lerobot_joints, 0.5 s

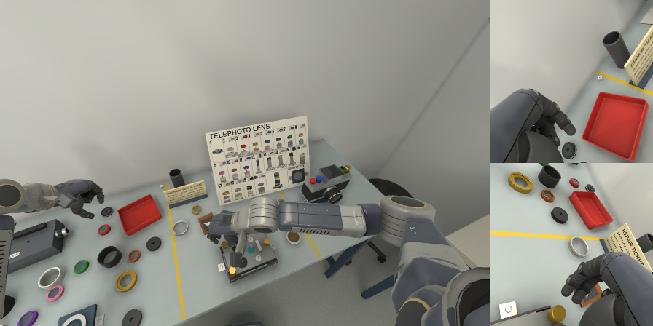R joints 34 60 -105 106 45 -51 19, 383 27 92, 1 -1 -100, 47 88 -1, 31, tips 15 24 124, 24 70 125, 6 69 125, -10 41 66, -22 39 60. L joints 77 47 -58 96 54 -82 -13, 483 398 192, 0 0 -100, -99 17 0, 21, tips 15 -22 125, 15 -72 126, 6 -44 74, -10 -40 66, -21 -39 60. Torso joints 689. Base. Camera 115 -9 702, 70 -8 -71, -11 -99 0
{"right_j1.pos": 34.5, "right_j2.pos": 59.8, "right_j3.pos": -104.7, "right_j4.pos": 105.7, "right_j5.pos": 45.0, "right_j6.pos": -50.5, "right_j7.pos": 19.0, "right_grip.pos": 32, "right_thumb_x.pos": 15.4, "right_thumb_y.pos": 23.7, "right_thumb_z.pos": 124.1, "right_index_x.pos": 23.9, "right_index_y.pos": 69.6, "right_index_z.pos": 125.3, "right_middle_x.pos": 5.8, "right_middle_y.pos": 69.3, "right_middle_z.pos": 124.9, "right_ring_x.pos": -10.2, "right_ring_y.pos": 40.5, "right_ring_z.pos": 66.2, "right_little_x.pos": -21.6, "right_little_y.pos": 38.7, "right_little_z.pos": 59.6, "left_j1.pos": 77.0, "left_j2.pos": 47.3, "left_j3.pos": -57.6, "left_j4.pos": 96.4, "left_j5.pos": 53.8, "left_j6.pos": -81.8, "left_j7.pos": -13.3, "left_grip.pos": 22, "left_thumb_x.pos": 14.9, "left_thumb_y.pos": -21.8, "left_thumb_z.pos": 124.6, "left_index_x.pos": 15.2, "left_index_y.pos": -71.9, "left_index_z.pos": 125.6, "left_middle_x.pos": 6.2, "left_middle_y.pos": -43.5, "left_middle_z.pos": 74.1, "left_ring_x.pos": -9.7, "left_ring_y.pos": -39.9, "left_ring_z.pos": 66.1, "left_little_x.pos": -21.3, "left_little_y.pos": -39.4, "left_little_z.pos": 59.5, "t1.pos": 688.8, "forward.pos": 0.0, "left.pos": 0.0, "turn_left.pos": 0.0}

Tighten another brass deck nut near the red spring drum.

{"right_j1.pos": 35.0, "right_j2.pos": 59.5, "right_j3.pos": -105.6, "right_j4.pos": 104.5, "right_j5.pos": 46.3, "right_j6.pos": -48.8, "right_j7.pos": 16.9, "right_grip.pos": 32, "right_thumb_x.pos": 15.5, "right_thumb_y.pos": 23.1, "right_thumb_z.pos": 124.0, "right_index_x.pos": 24.0, "right_index_y.pos": 69.6, "right_index_z.pos": 125.3, "right_middle_x.pos": 5.2, "right_middle_y.pos": 69.1, "right_middle_z.pos": 124.8, "right_ring_x.pos": -10.2, "right_ring_y.pos": 40.5, "right_ring_z.pos": 66.3, "right_little_x.pos": -21.0, "right_little_y.pos": 38.8, "right_little_z.pos": 58.9, "left_j1.pos": 77.0, "left_j2.pos": 47.3, "left_j3.pos": -57.6, "left_j4.pos": 96.4, "left_j5.pos": 53.8, "left_j6.pos": -81.8, "left_j7.pos": -13.3, "left_grip.pos": 22, "left_thumb_x.pos": 14.9, "left_thumb_y.pos": -22.2, "left_thumb_z.pos": 124.4, "left_index_x.pos": 15.0, "left_index_y.pos": -72.0, "left_index_z.pos": 125.5, "left_middle_x.pos": 5.9, "left_middle_y.pos": -43.4, "left_middle_z.pos": 73.7, "left_ring_x.pos": -9.8, "left_ring_y.pos": -39.8, "left_ring_z.pos": 66.1, "left_little_x.pos": -21.1, "left_little_y.pos": -39.4, "left_little_z.pos": 59.6, "t1.pos": 688.8, "forward.pos": 0.0, "left.pos": 0.0, "turn_left.pos": 0.0}
